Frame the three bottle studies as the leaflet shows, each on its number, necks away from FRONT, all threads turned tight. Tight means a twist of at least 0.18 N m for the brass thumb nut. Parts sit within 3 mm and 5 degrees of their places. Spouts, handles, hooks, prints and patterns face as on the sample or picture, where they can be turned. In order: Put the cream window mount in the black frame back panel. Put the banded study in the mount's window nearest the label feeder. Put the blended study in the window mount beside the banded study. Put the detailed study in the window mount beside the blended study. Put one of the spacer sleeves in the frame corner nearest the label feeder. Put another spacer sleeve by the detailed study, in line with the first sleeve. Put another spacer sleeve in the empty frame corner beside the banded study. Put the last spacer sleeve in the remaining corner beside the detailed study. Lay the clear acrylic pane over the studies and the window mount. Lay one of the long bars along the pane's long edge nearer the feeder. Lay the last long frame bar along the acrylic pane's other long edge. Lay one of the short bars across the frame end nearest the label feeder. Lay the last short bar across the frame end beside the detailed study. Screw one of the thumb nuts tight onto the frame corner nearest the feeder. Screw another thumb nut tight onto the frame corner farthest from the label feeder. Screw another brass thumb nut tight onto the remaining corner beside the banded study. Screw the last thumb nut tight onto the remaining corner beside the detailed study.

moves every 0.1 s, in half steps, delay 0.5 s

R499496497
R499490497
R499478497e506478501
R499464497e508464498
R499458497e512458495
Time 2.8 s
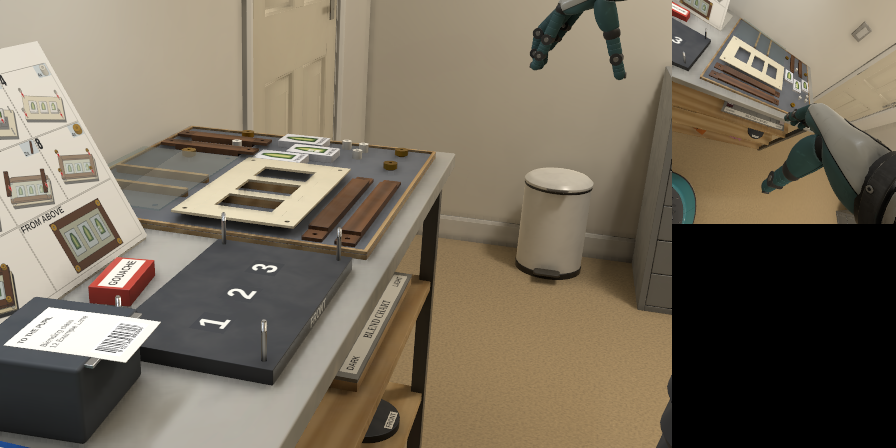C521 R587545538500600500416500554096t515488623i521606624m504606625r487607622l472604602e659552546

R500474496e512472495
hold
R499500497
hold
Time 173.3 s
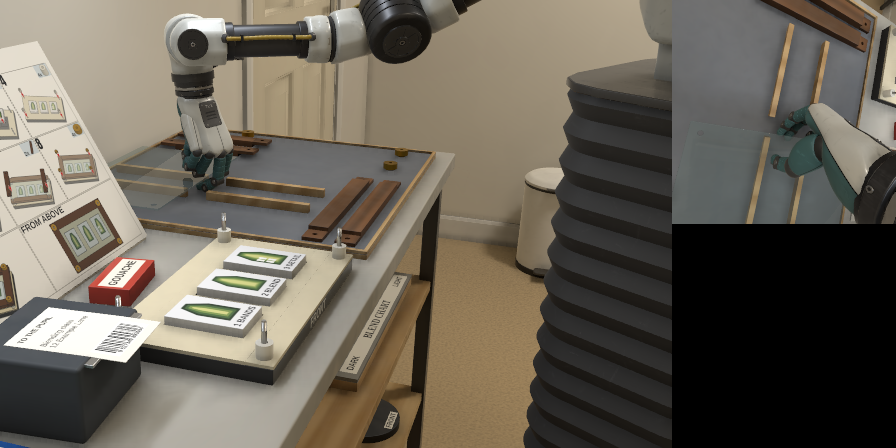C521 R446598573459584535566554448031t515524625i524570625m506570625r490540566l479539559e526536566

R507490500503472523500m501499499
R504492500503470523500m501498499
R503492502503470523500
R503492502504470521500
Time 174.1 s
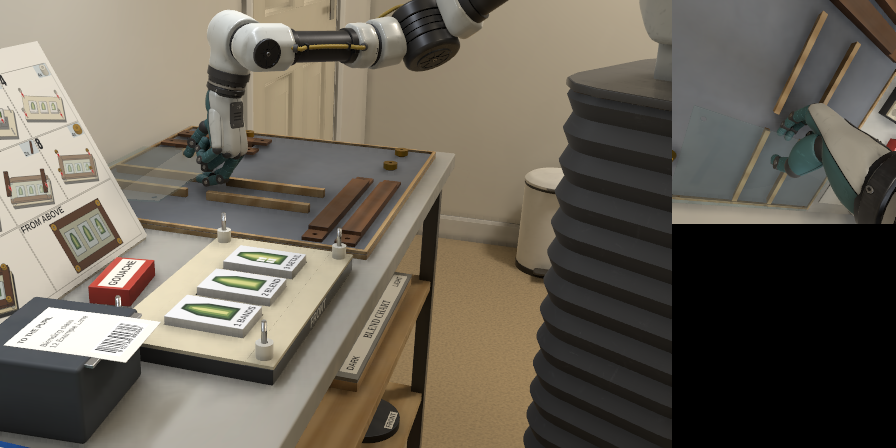C521 R447594572426563524554577465031t515524625i524570625m507570625r490540566l479539559e541541595

R503494499502484513500
hold
Rm499498500
hold
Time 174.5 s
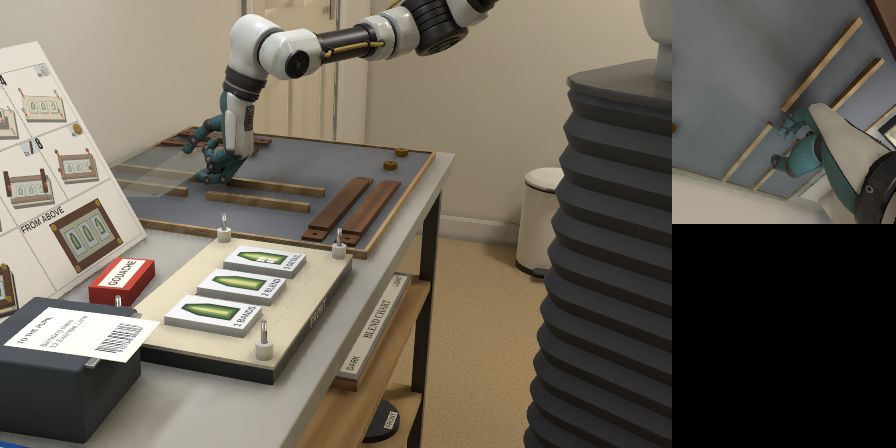C521 R447593572415551510548585478031t515524625i524570625m507570625r490540566l479539559e545535605

hold
hold
Rm500498499
hold
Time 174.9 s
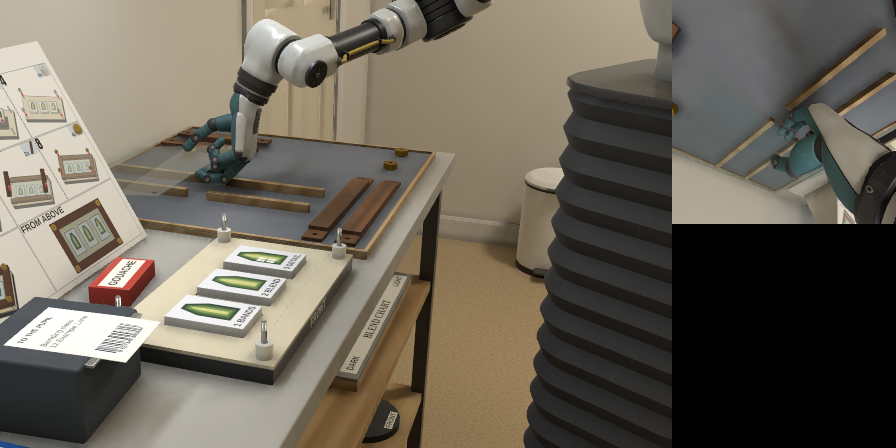C521 R447593572411546504545588482031t515524625i524570625m506570625r490540566l479539559e546532608

R501498498
hold
Rm501499500
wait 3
R502494497511500504500t500506500i500495500
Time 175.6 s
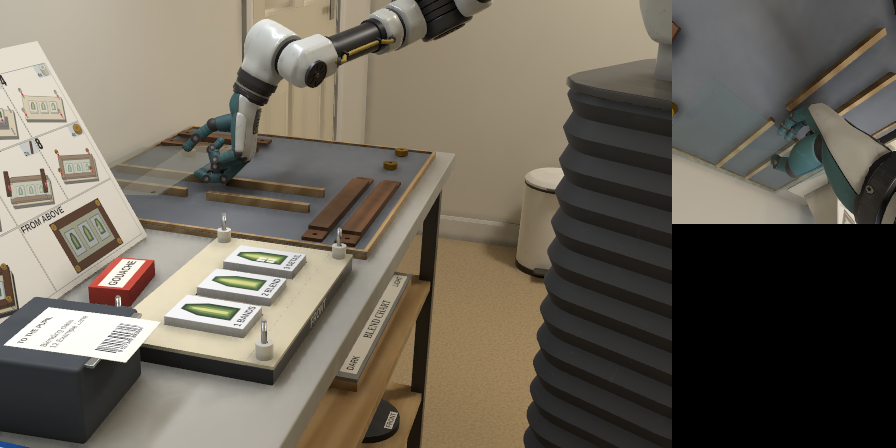C521 R447593572411546504545587482031t515524625i524570625m506569625r490540566l479539559e546533608

R503492495518500508500m499499500
R504492493517500507500t500506500i500495500
Rt500505500i500500499
Rt500505500
Rt500505500i500501500
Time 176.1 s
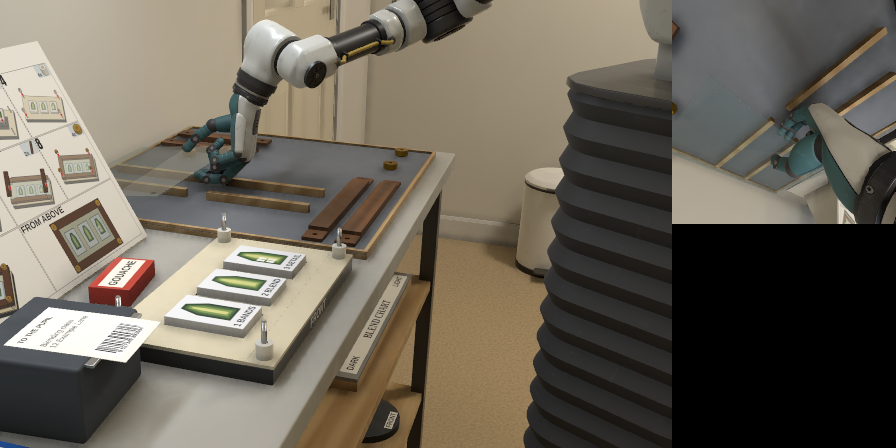C521 R446593572411546505544588484029t515525625i524569626m507569626r490540566l479539559e546534607

Rt500505500
Rt500505500i500501500
Rt500505500
Rt500505500
